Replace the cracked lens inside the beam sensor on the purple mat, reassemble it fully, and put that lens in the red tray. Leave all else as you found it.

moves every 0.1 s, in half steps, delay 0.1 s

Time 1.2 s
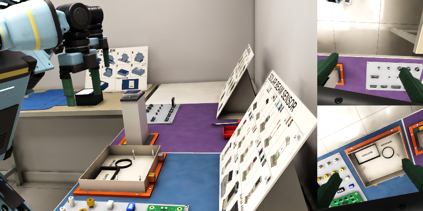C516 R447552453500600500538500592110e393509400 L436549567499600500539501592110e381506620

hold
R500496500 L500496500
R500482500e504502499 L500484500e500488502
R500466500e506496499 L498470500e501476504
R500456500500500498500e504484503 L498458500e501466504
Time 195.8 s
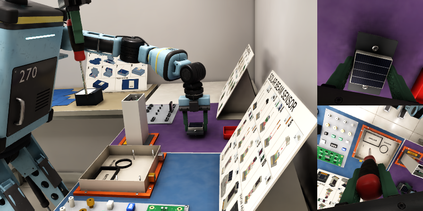C516 R452513440502600500460500592029e408486382 L527607517500600500598500480060e473530567

L496464498
L492446498
L480426497e510454532
L468414496
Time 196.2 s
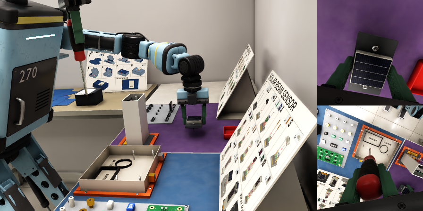C516 R452513440502600500460500592029e408486382 L526599516500600500598500480060e474526571

L456414494
L445420491500500500500
L437426491
L427432490e499460530
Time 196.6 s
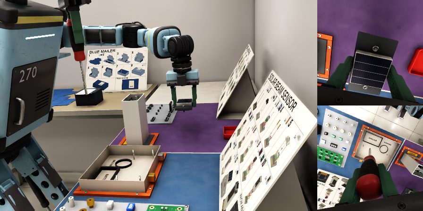C516 R452513440502600500460500592029e408486382 L517580515500600500598499480060e475516580

L421440488e499462522
L419444486
L415450486
L411458486
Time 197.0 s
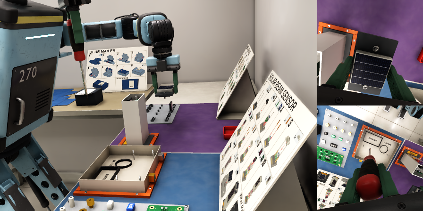C516 R452513440502600500460500592029e408486382 L502568513500600500598500480060e475508586

L407468487502500500500
L409478484e500482496
L425498488e502490492
L445516491
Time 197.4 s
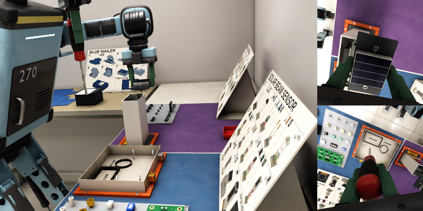C516 R452513440502600500460500592029e408486382 L480559510501600501598499480060e475504586

L470524495
L492520498
hold
L500504498
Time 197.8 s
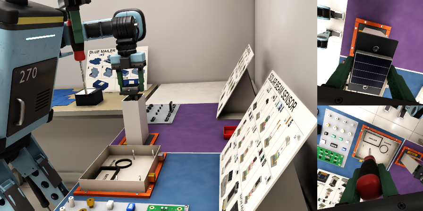C516 R452512440502600500460500592029e408486382 L473563509500600501598500480060e475506585

hold
L500500500
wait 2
L500502500
L500504500
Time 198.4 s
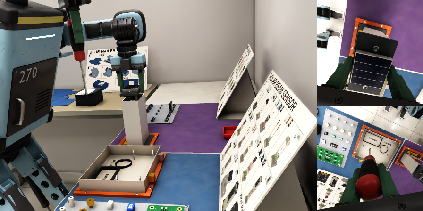C516 R452513440502600500460500592029e408486382 L473564509500600501598500480060e475506585

L500508500
L500510500
L500510500
L500510500
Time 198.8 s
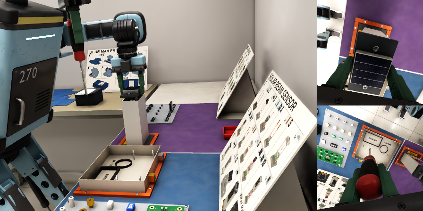C516 R452513440502600500460500592029e408486382 L473565509500600501598500480060e475507585

L500512500
L500510500
L500510500
L500508500
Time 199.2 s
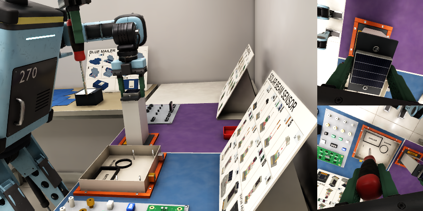C516 R452513440502600500460500592029e408486382 L473568509500600501598500480060e475509585

L500500500
hold
hold
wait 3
L500500500500500498516
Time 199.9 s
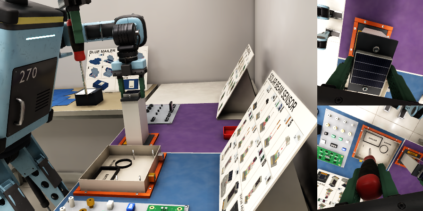C516 R452513440502600500460500592029e408486382 L473568509500600501598500480060e475509585

hold
hold
hold
hold
L500488500
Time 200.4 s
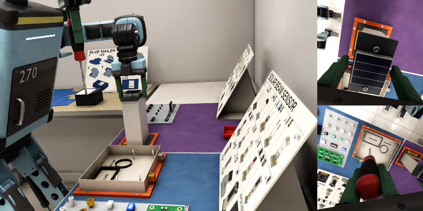C516 R452513440502600500460500592029e408486382 L473568509501600501598499480076e475509585

L500472500
R505500514500496500500 L500462502500496500500
R512502533500488500500 L498462504500490500500
R521504559500484500500 L503470512498482500500
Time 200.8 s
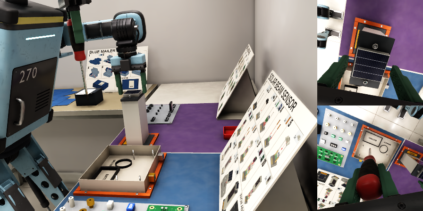C516 R452513441502600501459500591029e409486383 L473563509501600501598499482076e475506585

R528504581500484500500 L505478524498470500500
R533506597500486500500e567482563 L508484542500464500500
R535508600500488500500e566480571 L511486554500464500500
R535510600500488500500e562484575 L513488565500464500500
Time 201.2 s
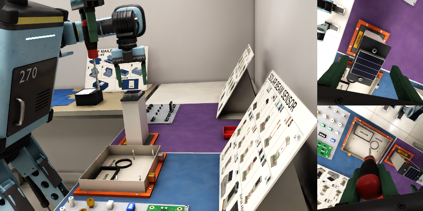C516 R458514457502600501449500586029e422483394 L474558514501600500600499502076e474504591

R535510600502488500500e558490579 L514490575500464502500
R535512600502488498500e554494583 L516490583498464500500
R535516600500488498500e548498586 L518492591500464500500e464496584
R533520595500486500500e544504584 L517494595500464500500e458496582
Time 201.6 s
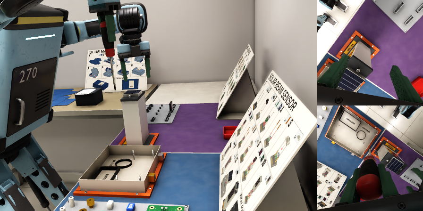C516 R466516480501600501441500581029e435481411 L477555530501600500596500529076e469503607

R530522587502484500500e534506578 L519494595500464500500e454500580
R523528561502486500500 L517498593500464502500e451506572
R512526531500490498500 L516496589500464500500e449504567
R504518510500494498500 L516498583500464500500
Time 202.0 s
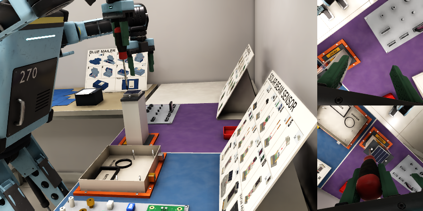C516 R473522498501600501433500574029e442482428 L481554551500600500584500555076e459503625

L516500577500464500500
L513498567500464500500
L511500558502464500500
L508500542502464500500
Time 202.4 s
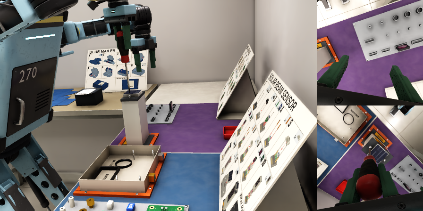C516 R473524499502600501431501572029e443483429 L485554568500600499565500576076e448505636

L505500526500466500500
L503500514500476500500
L502500504500490500500
hold
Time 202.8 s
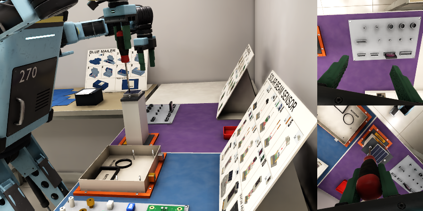C516 R473524499502600501431501572029e443483429 L486554575500600500545500589076e445505639

L500500500
hold
R500504500
R500512500
R500516500
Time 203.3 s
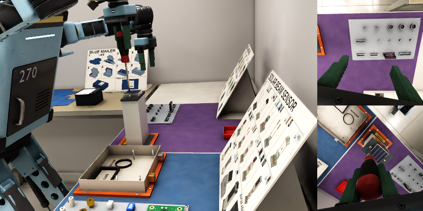C516 R473524499502600501431501572029e443483429 L486554575500600500545500589076e445505639

R500516500500502500500
R500510500500532500500
R500506500500574500500
R500506500500598500500
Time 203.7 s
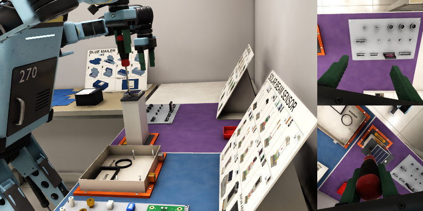C516 R473527499502600501438500579029e443484428 L486554575500600500545500589076e445505639

R502506500500604502500
R502506500500606502500e494480504
R500506500500606500500 Le500496500
R498506500500606500500 L500500500
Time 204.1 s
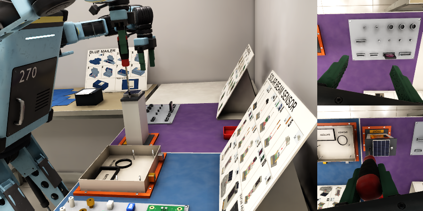C516 R473527499502600500500500600029e442480429 L486554575500600500545500589076e445506639

R500506500500606500500
R500506500500606502500
R500506500500606502500e490476506
R500506500500606500500
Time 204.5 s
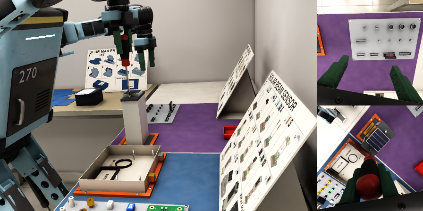C516 R473527499501600499579500562029e440476430 L486554575500600500545500589076e445505639

R498506502500606500500
R498506502500606500500
R500506502500606500500e489474511
R500506502500606500500
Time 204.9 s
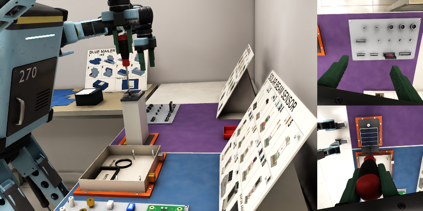C516 R473527499500600498599500487029e438471431 L486554575500600500545500589076e445505639

R500506502500604500500
R500506502500606500500
R500506500500606500500e485472513
R500506500500606500500
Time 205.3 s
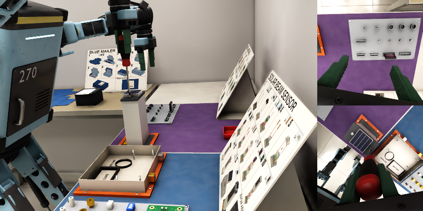C516 R473527499499600499560500420029e435465433 L486554575500600500545500589076e445505639

R500506502500604500500
R500506502500604500500e481468519
R502506502500606500500
R502506502500606500500
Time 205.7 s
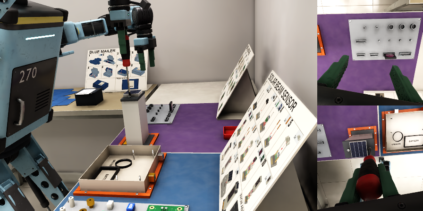C516 R473527499498600501484500401029e431458436 L486554575500600500545500589076e445505639

R502508502500606500500
R500508502500606500500
R500508500500606500500e472468533
R502508500498574500500
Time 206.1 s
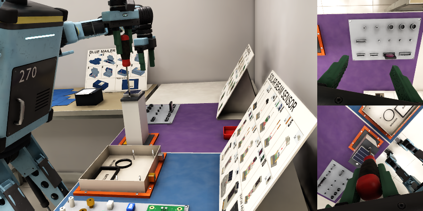C516 R473527499499600502418500443029e426452440 L486554575500600500545500589076e445505639

R500508502498532500500
R500508500
hold
hold
